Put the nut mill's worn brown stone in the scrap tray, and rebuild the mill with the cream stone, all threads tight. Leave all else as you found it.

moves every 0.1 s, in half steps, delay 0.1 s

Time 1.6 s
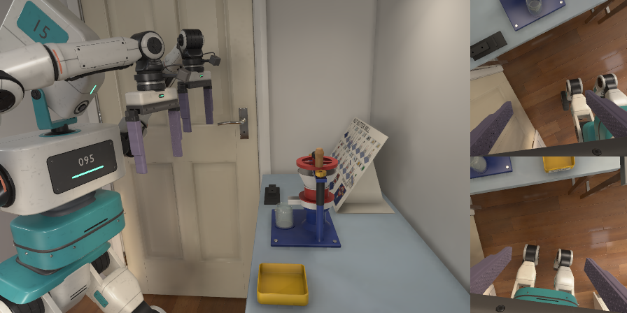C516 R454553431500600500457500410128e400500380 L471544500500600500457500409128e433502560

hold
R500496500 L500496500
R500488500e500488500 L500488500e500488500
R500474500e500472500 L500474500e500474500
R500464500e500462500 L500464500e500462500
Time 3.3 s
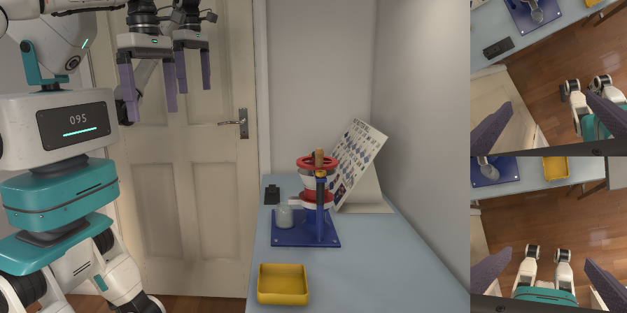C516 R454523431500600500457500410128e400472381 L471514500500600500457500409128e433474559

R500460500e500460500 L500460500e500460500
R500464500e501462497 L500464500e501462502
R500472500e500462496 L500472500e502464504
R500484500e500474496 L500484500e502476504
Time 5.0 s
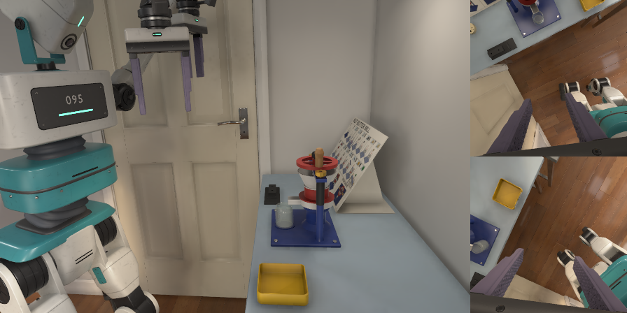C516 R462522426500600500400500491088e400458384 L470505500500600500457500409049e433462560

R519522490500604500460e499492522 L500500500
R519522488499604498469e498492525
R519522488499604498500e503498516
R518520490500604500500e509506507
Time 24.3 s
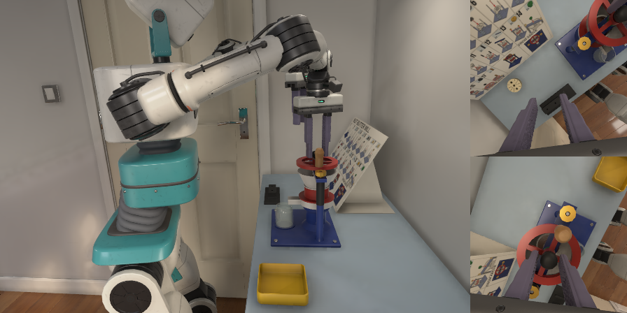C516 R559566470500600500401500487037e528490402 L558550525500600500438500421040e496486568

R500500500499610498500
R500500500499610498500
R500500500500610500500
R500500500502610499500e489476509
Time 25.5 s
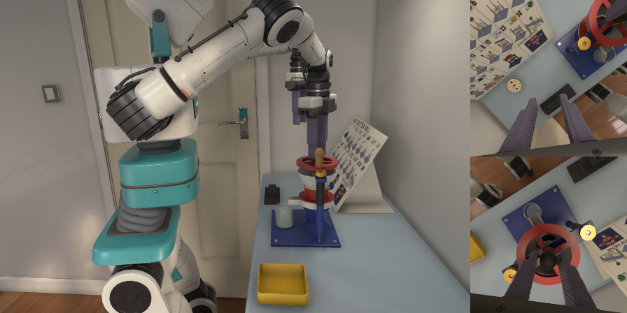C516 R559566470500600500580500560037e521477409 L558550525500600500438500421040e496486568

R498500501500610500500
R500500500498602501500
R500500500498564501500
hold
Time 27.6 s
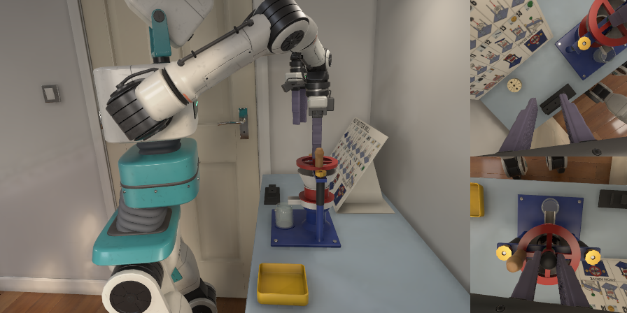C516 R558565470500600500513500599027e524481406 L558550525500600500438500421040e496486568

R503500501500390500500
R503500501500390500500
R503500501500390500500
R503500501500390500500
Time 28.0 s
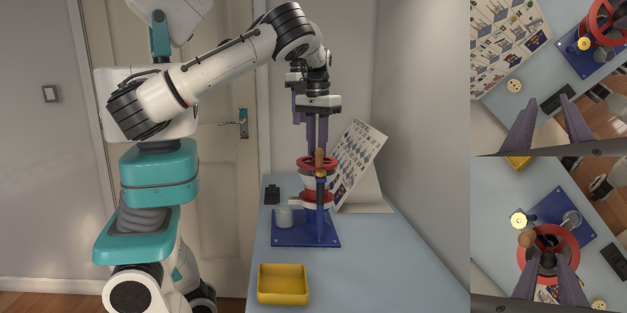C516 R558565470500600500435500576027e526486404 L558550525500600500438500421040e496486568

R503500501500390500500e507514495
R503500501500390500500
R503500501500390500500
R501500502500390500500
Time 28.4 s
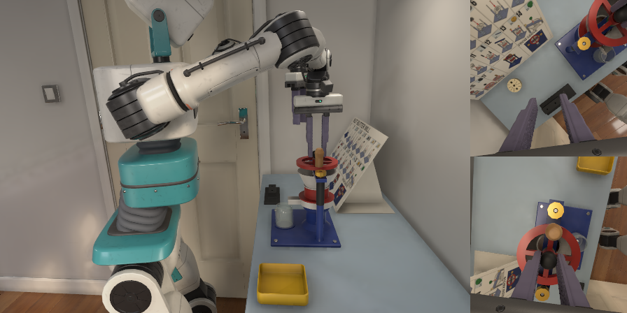C516 R559565470500600500400500503027e528489402 L558550525500600500438500422040e496485568

R501500502500390500500
R501500502498388501500
R501500502498388501500e503512501
R500500500499390503500
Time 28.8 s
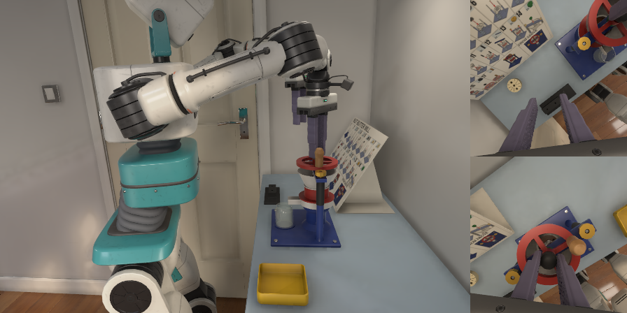C516 R559565470501600500431501427027e529494401 L558550525500600500438500422040e496485568

R500500500498390501500
R500500500500390500500
R500500500498390501500
R500500500498396501510
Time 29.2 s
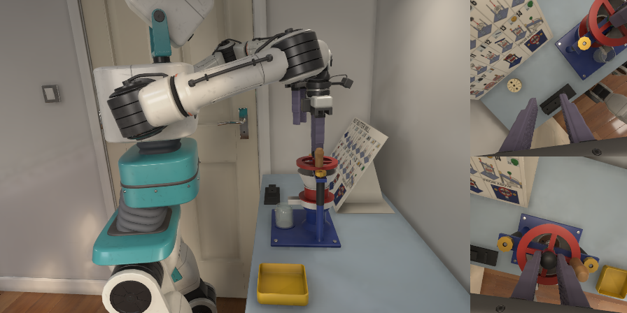C516 R559565470500600501507501400027e530497400 L558550525500600500438500421040e496486568

R500500500500434500500e500500500
hold
hold
R500500500500508500500
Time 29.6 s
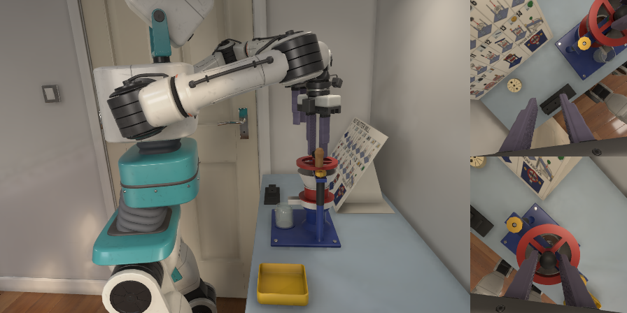C516 R559565470500600500545500411037e530498401 L558550525500600500438500421040e496485568

R500500500500548500500
R498500501500588500500
R498500501500606500500
R500500500500610500500
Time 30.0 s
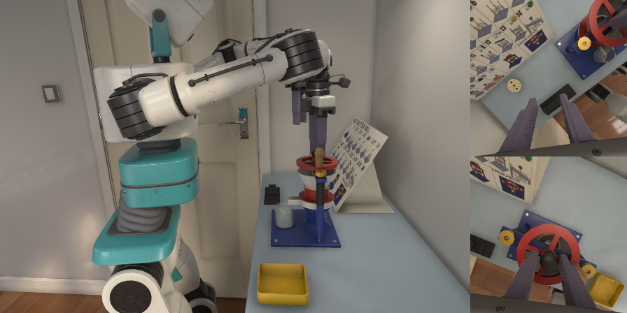C516 R559565470500600500502500400037e530497401 L558550525500600500438500421040e496485568

R500500500500610500500
R500500500500610500500e495482504
R500500500500610500500
R500500500500610500500
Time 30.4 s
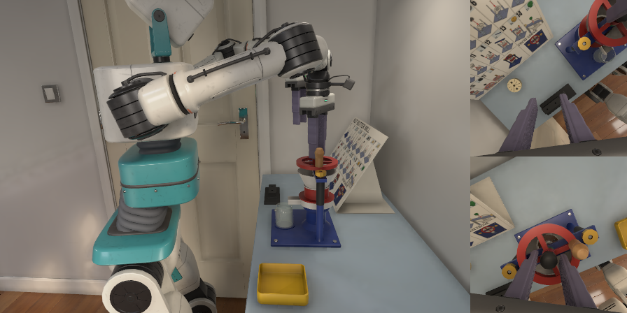C516 R559565470500600500435500424037e529494401 L558550525500600500438500422040e496485568

R500500500500610500500
R500500500500610500500e493482503
R500500500500610500500
R500500500500610500500
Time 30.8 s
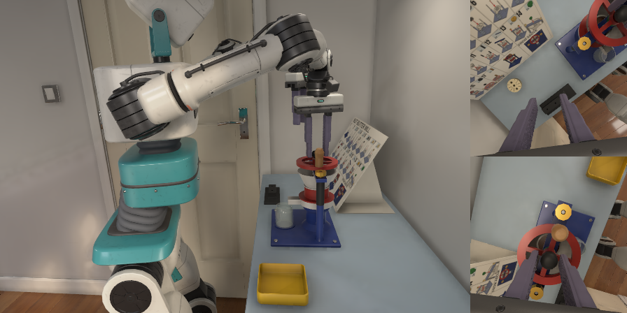C516 R559565470500600500400500498037e528490402 L558550525500600500438500421040e496485568

R500498500499612498500
R500500500499610498500e490476507
R498500501502610499500
R500500500502610499500
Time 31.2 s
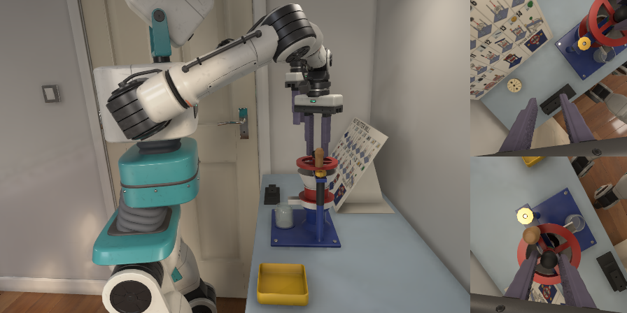C516 R559565470500600500432500573037e526486404 L558550525500600500438500421040e496485568

R500500500500610500500
R500500500500610500500e487478516
R501498502500610500500
R500498500500610500500
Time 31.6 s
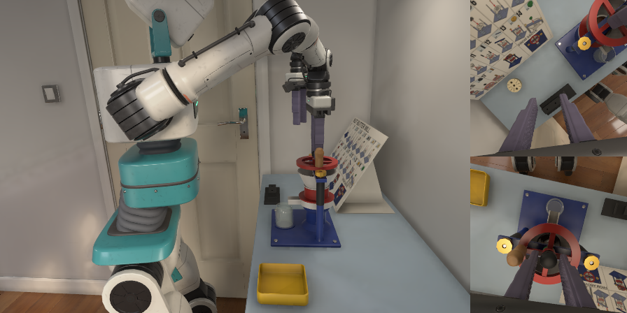C516 R559565470500600500519500598037e524482405 L558550525500600500438500421040e496486568

R500500500500610500500
R500500500500610500500
R500500500500610500500
R500500500500610500500e482476523
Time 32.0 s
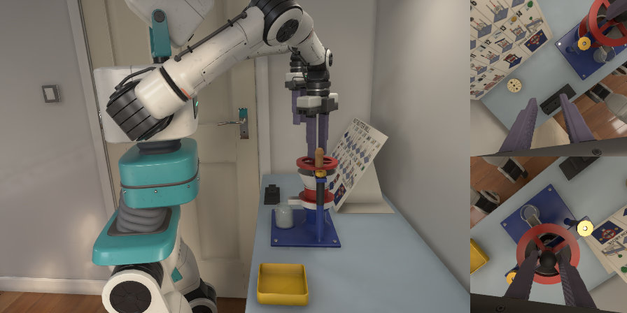C516 R559565470500600500586500551037e521477408 L558550525500600500438500421040e496486568

R498500501500610500500
R500500500500602500500
R500500500500562500500
R500500500500522500500
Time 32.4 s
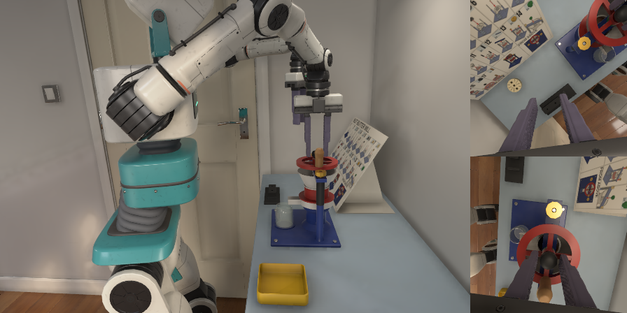C516 R559565470500600500597500477037e517472413 L558550525500600500438500421040e496486568

hold
R500500500500500500463
hold
hold
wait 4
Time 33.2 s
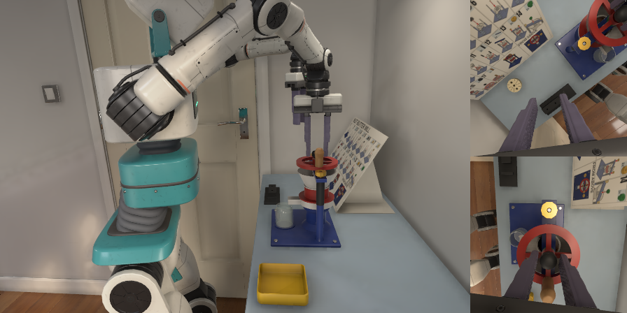C516 R559565470500600500596500473037e517472413 L558550525500600500438500422040e496486568

hold
hold
hold
R500500500500452500500
R500500500500406500500
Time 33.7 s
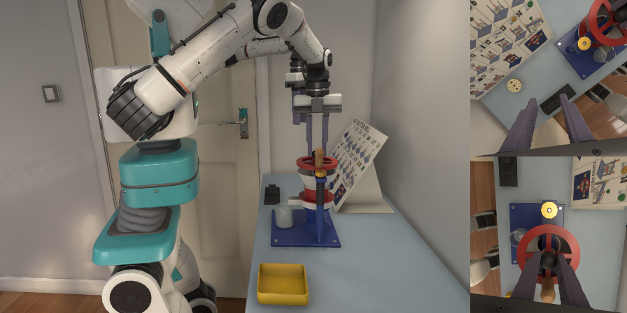C516 R559565470500600500596500473028e517472413 L558550525500600500438500421040e496486568

R500500500500392500500
R502500499500390500500
R502500499500390500500
R502500499500390500500
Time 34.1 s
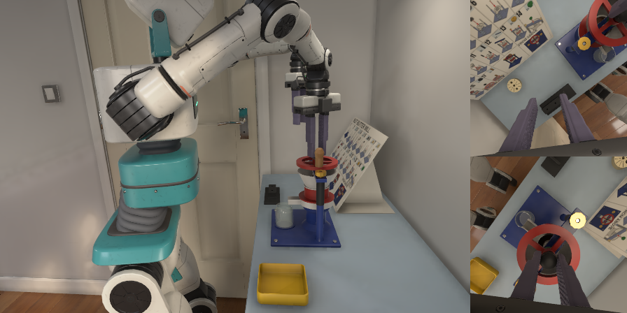C516 R558565470500600500588500548028e521476409 L558550525500600500438500421040e496486568

R502500499500390500500
R502500499500390500500e511518491
R502500499500390500500
R502500499500390500500
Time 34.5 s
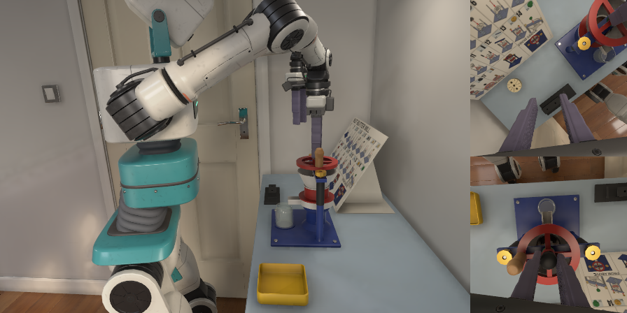C516 R558565470500600500523500597027e524481406 L558550525500600500438500421040e496486568

R503500501500390500500
R503500501500390500500
R503500501500390500500
R503500501500390500500
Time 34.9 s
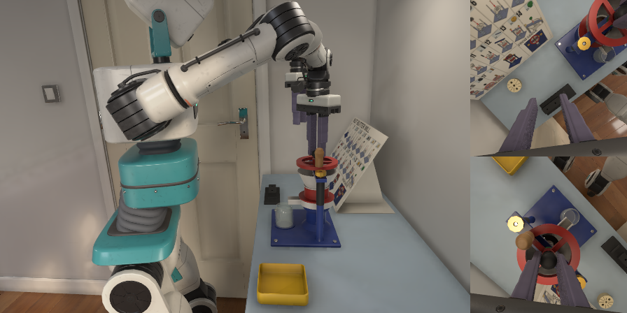C516 R558565470500600500443500582027e526486404 L558550525500600500438500421040e496486568

R503500501500390500500e506512498
R503500501502390499500
R503500501502390499500
R501500502500390500500
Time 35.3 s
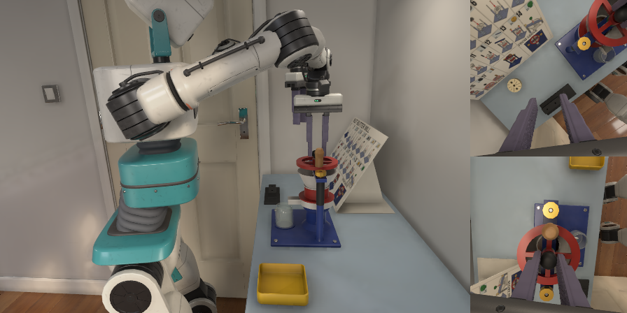C516 R559565470500600500401500513027e528489402 L558550525500600500438500422040e496485568

R501500502500390500500
R501500502500390500500
R501500502501390502500
R501500502501390502500e503512497
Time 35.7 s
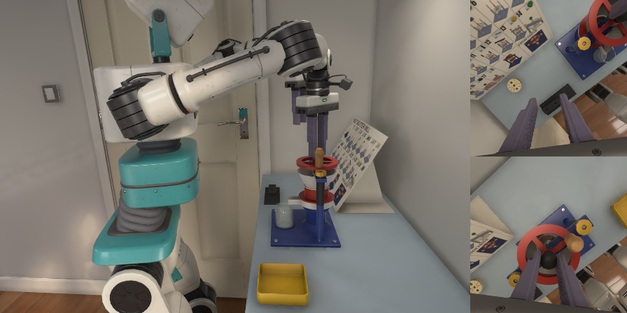C516 R559565470500600500424500435027e529494401 L558550525500600500438500422040e496486568

R500500500500390500500
R500500500500388500500
R500500500500388500500
R500500500500398500510
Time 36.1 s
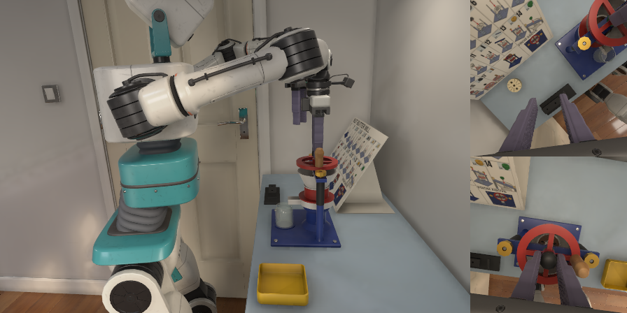C516 R559565470500600500497500400027e530497401 L558550525500600500438500421040e496485568

R500500500500436500500
R499500498500476500500
hold
R499500498500510500500
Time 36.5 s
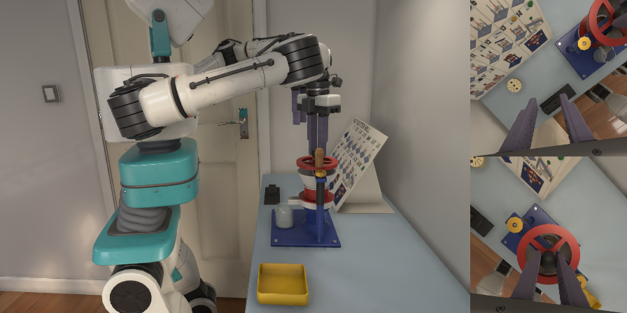C516 R559565470500600500546500411027e531499401 L558550525500600500438500421040e496485568

R500500500500548500500e497488503
R501500502500588500500
R499500503500606500500
R498500501500610500500
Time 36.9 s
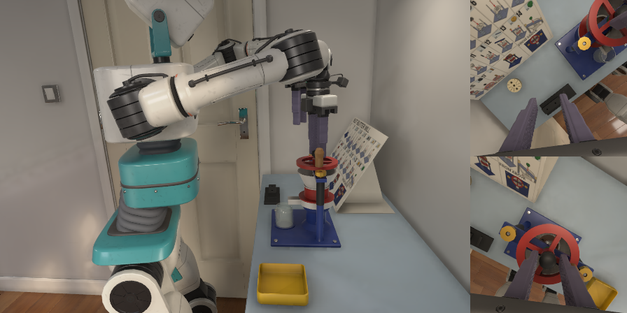C516 R559565470500600500512500401037e530497401 L558550525500600500438500421040e496486568

R500500500500610500500
R500500500500610500500
R500500500500612500500e494482502
R500500500500610500500
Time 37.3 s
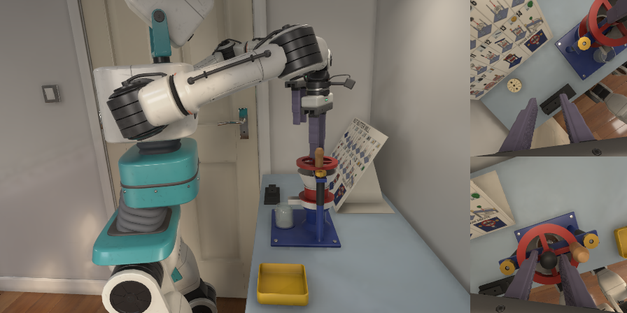C516 R559565470500600500443500418037e530495401 L558550525500600500438500421040e496486568

R500500500500610500500
R500500500502610499500
R500498500501610497500e493478503
R500500500500610500500
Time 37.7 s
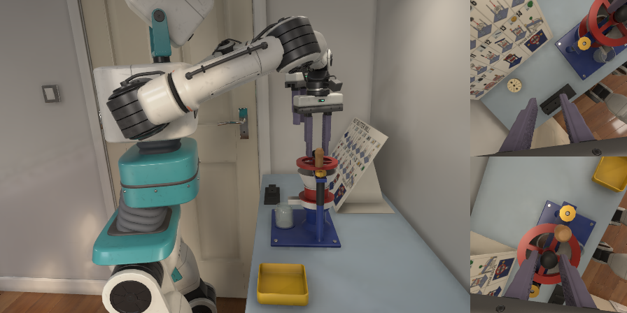C516 R559565470500600500400500498037e528491402 L558550525500600500438500422040e496485568

R500500500500610500500
R500500500500610500500
R500500500500610500500e489476509
R500500500500610500500
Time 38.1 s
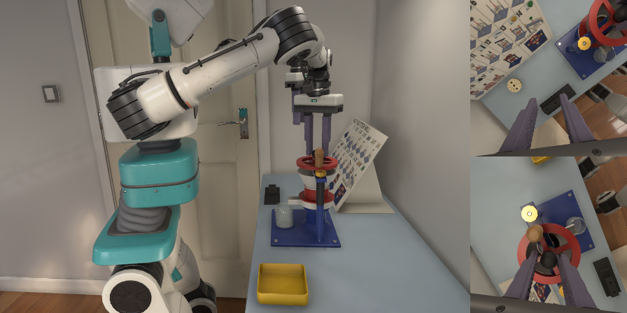C516 R559565470500600500432500573037e527487403 L558550525500600500438500421040e496485568

R500498500500610500500
R500500500500610500500
R500500500500610500500
R500500500500610500500
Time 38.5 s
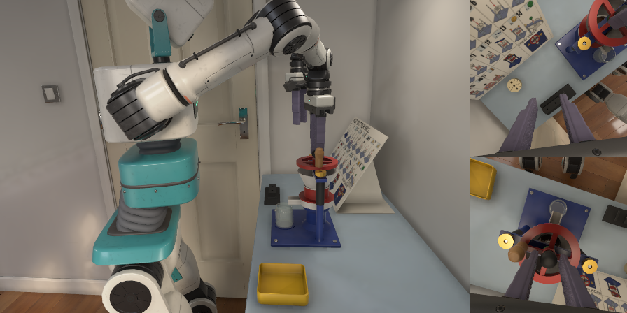C516 R559565470500600500508500600037e524482405 L558550525500600500438500421040e496486568

R500500500500610500500e484474518
R500500500500610500500
R500498500500610500500
R500500500498610501500
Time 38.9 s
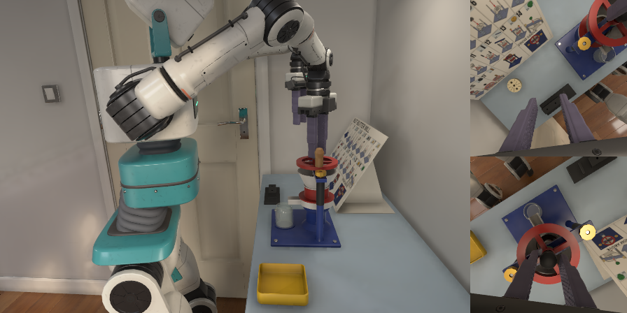C516 R559565470500600501573500568037e521477408 L558550525500600500438500421040e496486568

R500500500498610501500
R500500500500602500500
R500500500500564500500
R500500500500522500500
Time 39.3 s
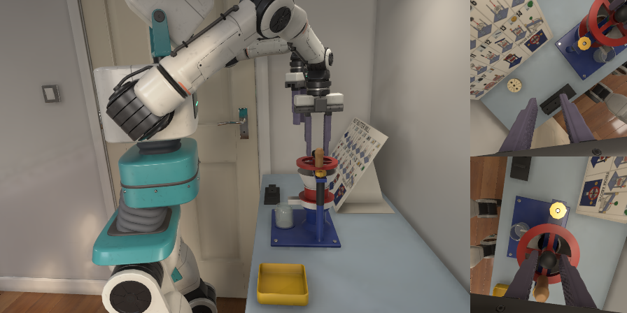C516 R559565470500600500599500483037e518473412 L558550525500600500438500421040e496486568

hold
R498500501500498500463
hold
R500500500
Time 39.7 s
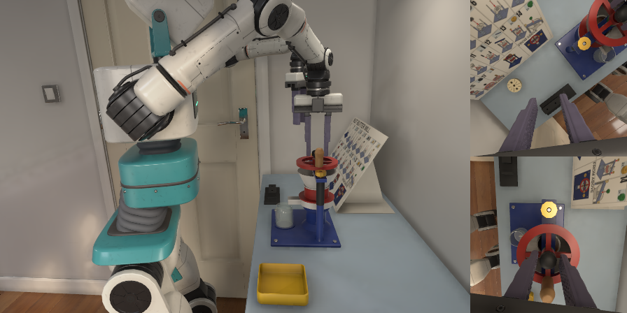C516 R559565470500600500596500474037e517472413 L558550525500600500438500422040e496486568

hold
hold
hold
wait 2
R500500500500454500500
